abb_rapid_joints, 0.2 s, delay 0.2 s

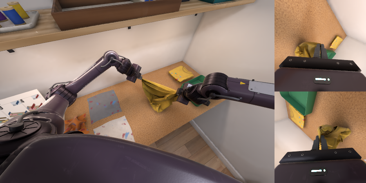R joints 107 48 -119 122 -53 -32 77, 522 -157 226, 59 6 -80, -80 21 -57, 6. L joints 47 40 -42 99 -69 -31 9, 596 121 226, 49 -35 -80, 79 -21 57, 2. Torso joints 791. Base. Camera 128 19 712, 57 15 -81, 26 -97 0
T_ROB_R: MoveAbsJ [106.9,47.8,-119.3,121.6,-53.2,-31.9,77.2], vmax, fine, tool0;
T_ROB_R: g_MoveTo 6.0;
T_ROB_L: MoveAbsJ [47.1,40.3,-42.1,98.5,-68.6,-31.2,9.3], vmax, fine, tool0;
T_ROB_L: g_MoveTo 2.3;
Set_torso [791.2];
Set_base [0.0,0.0,0.0];

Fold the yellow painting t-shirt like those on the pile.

T_ROB_R: MoveAbsJ [109.6,49.3,-120.4,124.8,-53.3,-29.0,76.5], vmax, fine, tool0;
T_ROB_R: g_MoveTo 0.0;
T_ROB_L: MoveAbsJ [46.5,43.7,-42.1,105.7,-73.0,-31.7,19.0], vmax, fine, tool0;
T_ROB_L: g_MoveTo 0.0;
Set_torso [789.5];
Set_base [0.1,0.0,0.0];
